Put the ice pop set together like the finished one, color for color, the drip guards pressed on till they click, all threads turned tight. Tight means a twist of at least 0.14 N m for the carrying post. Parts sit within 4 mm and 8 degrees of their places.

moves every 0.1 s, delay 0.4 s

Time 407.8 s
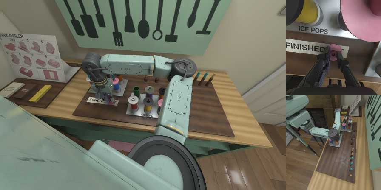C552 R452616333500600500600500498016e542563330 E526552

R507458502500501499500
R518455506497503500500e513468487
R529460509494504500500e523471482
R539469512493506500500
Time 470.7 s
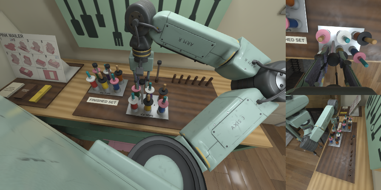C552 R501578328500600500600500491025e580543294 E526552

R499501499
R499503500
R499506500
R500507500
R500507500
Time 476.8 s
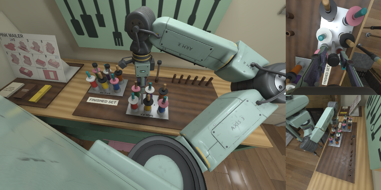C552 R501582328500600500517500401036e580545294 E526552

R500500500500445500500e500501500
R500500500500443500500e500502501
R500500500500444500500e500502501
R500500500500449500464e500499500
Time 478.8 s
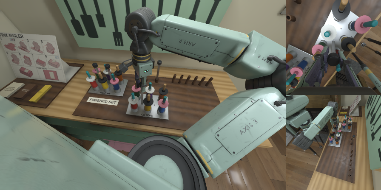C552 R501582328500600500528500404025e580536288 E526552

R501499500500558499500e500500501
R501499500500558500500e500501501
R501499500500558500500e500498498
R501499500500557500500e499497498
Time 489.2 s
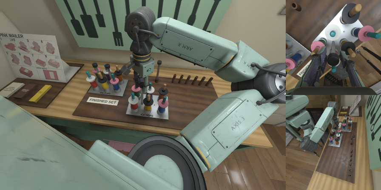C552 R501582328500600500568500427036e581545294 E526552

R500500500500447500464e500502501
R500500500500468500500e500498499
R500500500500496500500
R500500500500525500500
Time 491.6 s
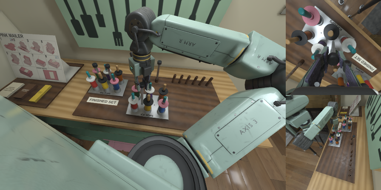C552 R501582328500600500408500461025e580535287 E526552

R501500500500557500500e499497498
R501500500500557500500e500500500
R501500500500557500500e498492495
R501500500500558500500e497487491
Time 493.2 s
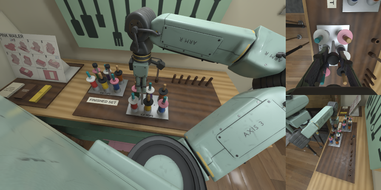C552 R501582328500600500511500599032e579532285 E526552

R500500500500444500500e499503502
R500500500500444500500e500502501
R500500500500445500500e500502502
R500500500500444500500e500499500
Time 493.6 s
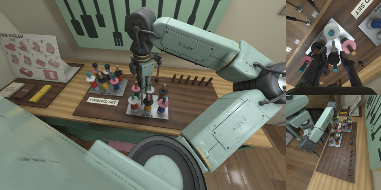C552 R501582328500600500439500579036e581543292 E526552

R500500500500443500500e500497498
R500500500500444500500e500499499
R500500500500445500500e500499499
R500500500500444500500e500497498
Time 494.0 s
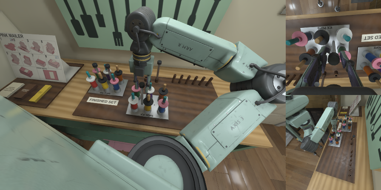C552 R501582328500600500401500511036e581545294 E526552

R500500500500445500500e500503502
R500500500500444500500e500504503
R500500500500445500500e500500500
R500500500500445500500e500496497
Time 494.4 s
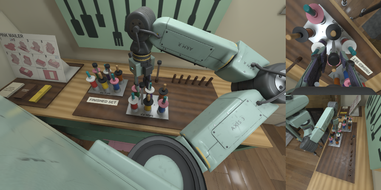C552 R501582328500600500423500436036e581544293 E526552

R500500500500443500500e500499499
R500500500500443500500e500500500
R500500500500445500500e500501501
R500500500500444500500e500501501
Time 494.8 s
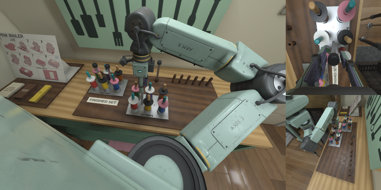C552 R501582328500600500493500400036e581545294 E526552

R500500500500445500500e499501501
R500500500500444500500e499498499
R500500500500445500500e499496498
R500500500500445500500e500501501
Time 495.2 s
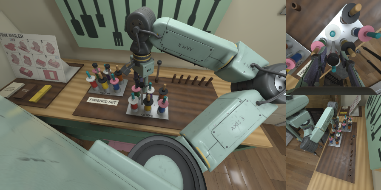C552 R501582328500600500567500426036e581545293 E526552

R500500500500449500464e500500500
R500500500500469500500e499496498
R500500500500495500500
R500500500500524500500
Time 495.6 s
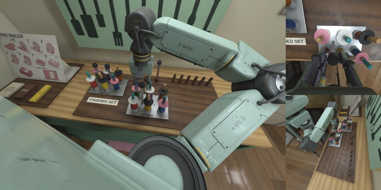C552 R501582328500600500600500497036e581544293 E526552

R501500500500545500500
R501500500500555500500e497480487
R501500500500557499500e498491495
R501500501500555500500e499494496
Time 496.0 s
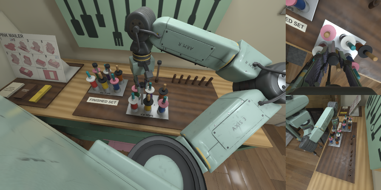C552 R501582328500600500596500528026e581544293 E526552

R501500500500556500500e499495497
R501500500500555499500e499498500
R501500501500556499500e500499500
R501500500500555500500e499498499
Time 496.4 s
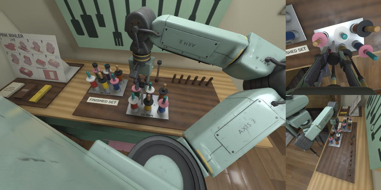C552 R501582328500600500588500453025e580537288 E526552

R501500500500555500500e500501501
R501500500500557500500e500502502
R501500500500556500500e500500500
R501500500500557500500e500499499
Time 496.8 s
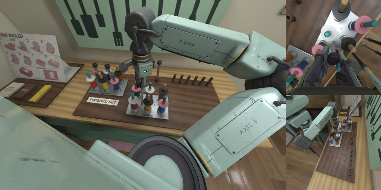C552 R501582328500600500529500404025e580536287 E526552

R501500500500555500500e500502501
R501500500500556500500e500503502
R501499500500556500500e500501500
R501499500500556500500e500499499
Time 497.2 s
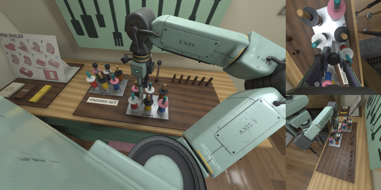C552 R501582328500600500451500413025e580536288 E526552

R501499500500557500500e500501500
R501499500500556500500e500502501
R501499500500556500500e500500500
R501499500500555500500e500498499
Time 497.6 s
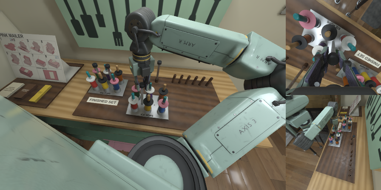C552 R501582328500600500403500474025e580536288 E526552

R501499500500556500500e500497498
R501499500500556500500e499496497
R501499500500553500500e499499499
R501500500500535500500
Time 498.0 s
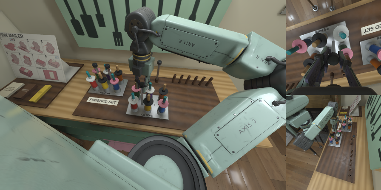C552 R501582328500600500414500551025e580536288 E526552

R501500500500515500500
hold
hold
R501500500500501500513
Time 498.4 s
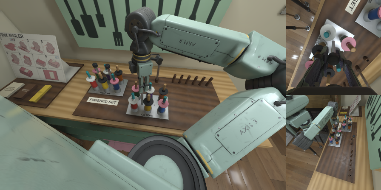C552 R501582328500600500471500596026e580535287 E526552

hold
hold
hold
R499499500
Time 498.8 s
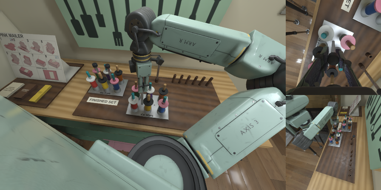C552 R501582328500600500476500597025e580535287 E526552

R500492500
R501483500500499500508e498496500
R506475502500497500500e499497499
R513472504500494500500e500499498
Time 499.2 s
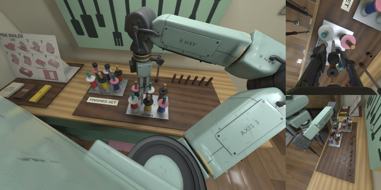C552 R501582328500600500477500597038e580535287 E526552

R523479507500489500500e506507495
R530490510500485500500e511516495
R531497517500482499500e510520501
R527499523500481499500e505511501
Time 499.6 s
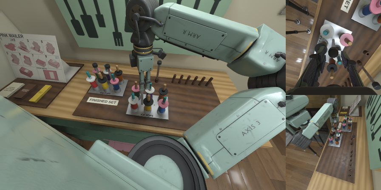C552 R503574329500600500474500597045e580534286 E526552

R521500529500481499500e499501502
R516500532500481499500e495500509
R512500537500481500500e492501516
R509500539500481500500e489495515
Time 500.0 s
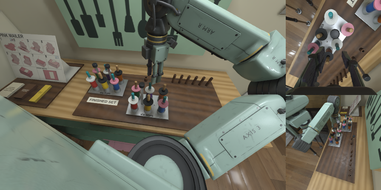C552 R514569334500600500453500588046e583539285 E526552

R508500540501481500500e487496517
R508499541501481499500
R508500542501481500500
R508500542501481500500
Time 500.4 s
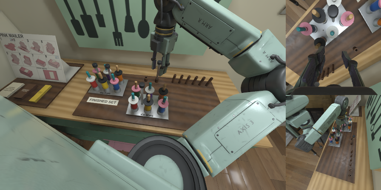C552 R521569348499600499431500573046e582540288 E526552

R508500540501481500500
R507501537501482499500
R505503529501486499500
R503504518501492500500e492498508
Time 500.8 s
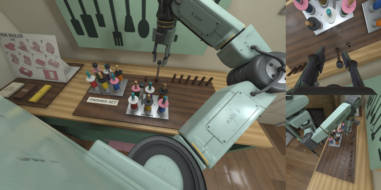C552 R524569365499600499414500551046e576540297 E526552

R501502509501496500500
hold
hold
R500500500
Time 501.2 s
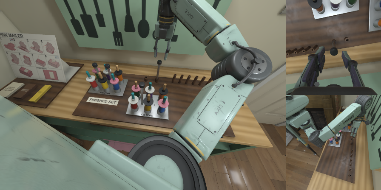C552 R527570378500600499405500531046e569542306 E526552

R500501500
R500506500
R500515500
R501527501
R501535501
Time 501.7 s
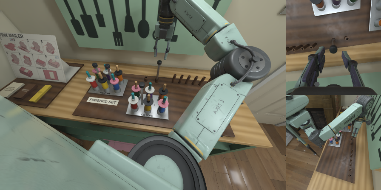C552 R528570380500600499404500529046e568541306 E526552

R500532501
R500521501501500500460
R500511500501500500460
R500505500500500500460
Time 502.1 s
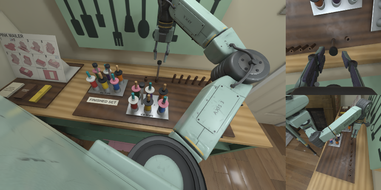C552 R528576380500600499404500529046e570544306 E526552

R500501500500500500460
R500500500500500500465
hold
hold
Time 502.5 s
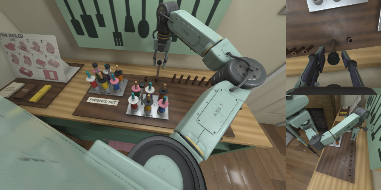C552 R528586380500600500404500529042e573549306 E526552

hold
hold
R500491500
R500481500
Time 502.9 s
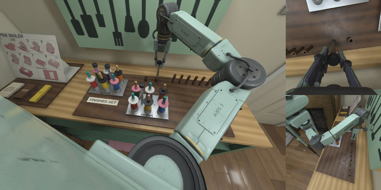C552 R528586380500600500404500529026e573549306 E526552

R500465499
R500455497500498500500
R498452488500492500500
R497457479500487500500
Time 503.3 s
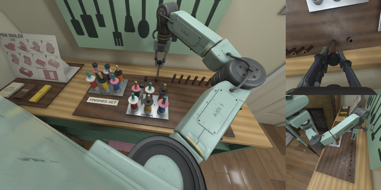C552 R528585380500600500404500529025e573549306 E526552

R497468472500484500500
R497479470499482500500
R497487469499481500500e510491481
R497492469499481500500e511490479
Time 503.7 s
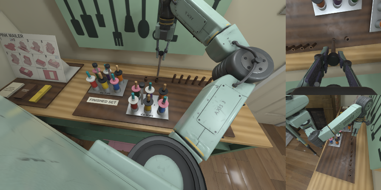C552 R527569378500600500403500524025e569540305 E526552

R497494468499481500500
R497494468499481500500
R497495469499481500500
R496495469499480500500
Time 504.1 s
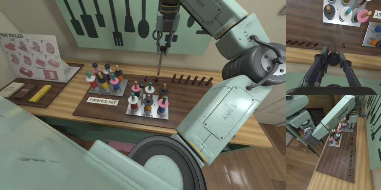C552 R526558366500600500400500500025e572536299 E526552

R496495469499481501500e509502487
R497495469499481500500e509498483
R497495468500481500500e509498482
R497497469500482500500e508499483
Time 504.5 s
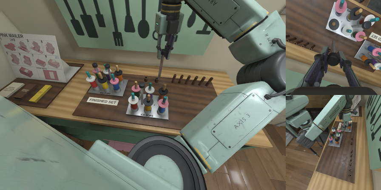C552 R525556353501600500404501472025e577535291 E526552

R497502469499481500500e509503484
R497508470499481500500e510502481
R497520473499483501500e512505479
R497531479499488501500e512504476
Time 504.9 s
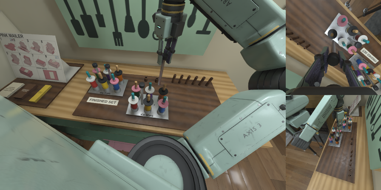C552 R523554340501600500415501447025e581535285 E526552

R499543488499493500500e511506478
R500547495499497500500e510513488
R500538499e508515496
R500525500
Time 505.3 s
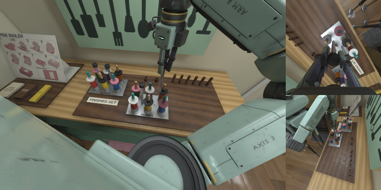C552 R522557327500600501432501426025e585536277 E526552

R500511500
R500503500501500500500
hold
hold
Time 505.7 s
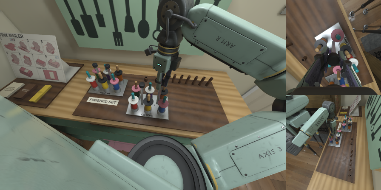C552 R522575324500600499437500422025e589540271 E526552

R497500502
R495501504
R494502506
R494501506
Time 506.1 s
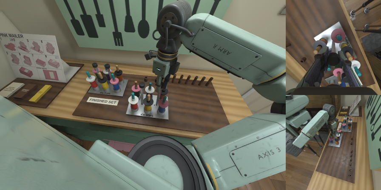C552 R522578324500600500437500422025e590542271 E526552

R496500503
hold
hold
hold
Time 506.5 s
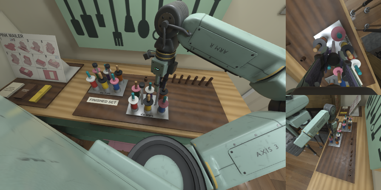C552 R520579325500600500438500422025e589541273 E526552

R500500500
R500501500
R500503500
R500506500
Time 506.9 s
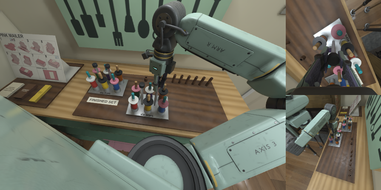C552 R519579326500600500437500422025e589541274 E526552

R500507500
R500507500
hold
R500502500
hold
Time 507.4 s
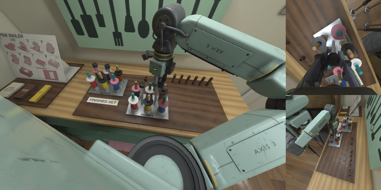C552 R519580326500600500437500422025e589541274 E526552

hold
R501501500500508500500
R502501500500518500500
R502501499500533500500
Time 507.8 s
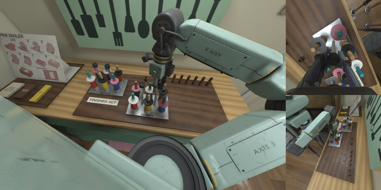C552 R519582326500600500437500422025e589542274 E526552

R502501500500545500500e497485488
R502501500500552500500e498492493
R502501500500553500500e500498497
R501501499500554500500e500499498
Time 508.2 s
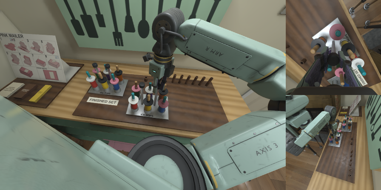C552 R519582326500600500429500430025e589540272 E526552

R501501499500553500500e500498498
R501501499500553500500e500499498
R501501499500553500500e501503501
R501501500500552500500e501504502
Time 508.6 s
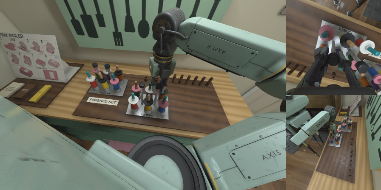C552 R519582326500600500400500491025e588536269 E526552

R500501500500553500500e501502501
R500501500500554500500e500500499
R500501500500553500500e498493495
R500501500500553500500e498492494
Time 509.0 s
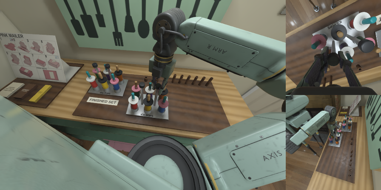C552 R520582326500600500421500561025e588536269 E526552

R500501500500549500500e496487491
R500501500500532500500
R500501501500513500500
hold
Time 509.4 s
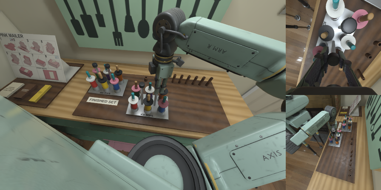C552 R520582326500600500486500599025e588535268 E526552

hold
R500501501500496500511
R500501501500490500500
R500500500500472500500
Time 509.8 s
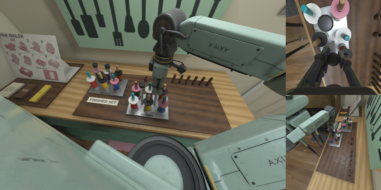C552 R520582326500600500532500595025e586531266 E526552

R500499500500455500500e509528518
R500500500500445500500
R500501501500445500500
R499500500500445500500e503516511
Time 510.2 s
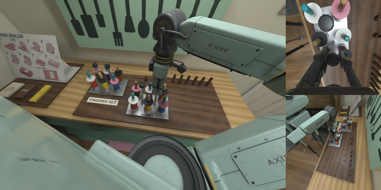C552 R520582326500600500527500596032e587532266 E526552

R500500500500443500500e500502502
R500500499500444500500e499496498
R500500500500443500500e500499500
R500500500500445500500e500501501
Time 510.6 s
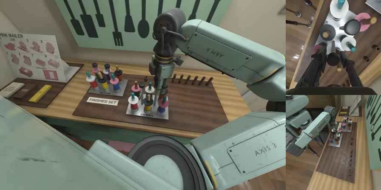C552 R520582326500600500458500591036e590544274 E526552

R500500500500444500500e500498499
R500500500500443500500e500497498
R500500500500443500500e500499499
R500500500500444500500e501502500
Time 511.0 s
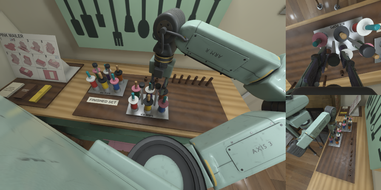C552 R519582326500600500405500531036e590545275 E526552

R500500500500444500500e501503501
R500500500500444500500e501503502
R500500500500444500500e501503501
R500500500500443500500e500499499
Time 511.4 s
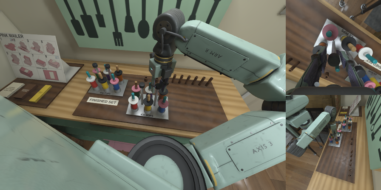C552 R520582326500600500412500453036e590544274 E526552

R500500500500444500500e500498498
R500500500500444500500e500499499
R500500500499444500500e501501500
R500500500499445500500e500498499
